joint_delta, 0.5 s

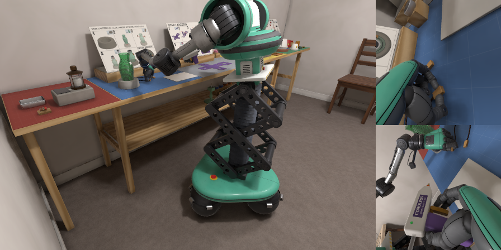R joints 33 51 -20 76 126 -99 17, 422 -248 889, -71 70 -3, 64 62 -46, 49, tips 15 16 124, 24 80 125, 6 80 125, -10 42 57, -22 41 52. L joints 63 12 -55 60 65 -55 -54, 638 -13 750, 26 5 -96, -19 98 0, 3, tips 18 -33 106, 18 -59 108, 6 -44 66, -10 -40 59, -21 -40 53. Torso joints 204. Base. Camera -217 1035 1151, 41 -77 -49, -88 -47 0

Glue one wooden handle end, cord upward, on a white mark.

R499500500505500503503485t501506499i499496499m500496499r500500500l500500500 L473614484757363487656498t499499500i500502499m500500501r500498500l500499500
